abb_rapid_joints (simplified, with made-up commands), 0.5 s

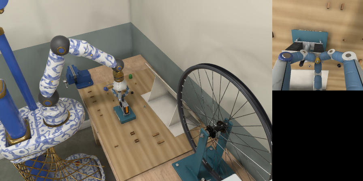R joints 17 19 9 113 -4 49 -70, 460 -62 131, -1 0 -100, 43 90 -1, 14, tips 0 -15 132, 14 6 133, -13 9 133. Torso joints 582. Base. Camera 127 -1099 1140, 29 69 -66, 90 -42 -4
MoveAbsJ [16.7,18.7,9.4,113.2,-4.2,49.0,-69.5], v10, fine, tool0;
g_MoveTo 14.1;
Set_thumb [0.0,-14.7,131.8];
Set_index [13.9,6.5,132.9];
Set_middle [-12.5,8.5,132.7];
Set_torso [582.0];
Set_base [0.0,0.0,0.0];

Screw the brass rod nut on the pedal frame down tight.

MoveAbsJ [14.0,18.8,5.9,113.0,-2.2,48.8,-52.5], v30, fine, tool0;
g_MoveTo 3.8;
Set_thumb [0.0,-10.3,131.2];
Set_index [7.0,3.9,131.4];
Set_middle [-7.9,4.6,131.3];
Set_base [0.1,0.1,0.0];
